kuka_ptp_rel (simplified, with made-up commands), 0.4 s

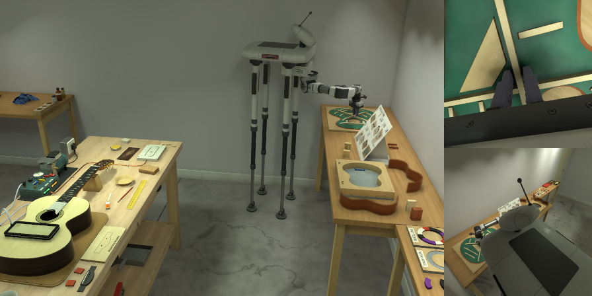R joints 43 97 -97 128 -93 74 27, 613 151 40, 7 10 -99, 84 -54 0, 18. Torso joints 685. Base. Camera 846 -3214 1256, -35 83 -43, 92 38 -1

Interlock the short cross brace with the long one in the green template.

PTP_REL {A1 0.29, A2 0.85, A3 1.55, A4 0.23, A5 1.62, A6 0.71, A7 -0.19}
GRIP(25.5)
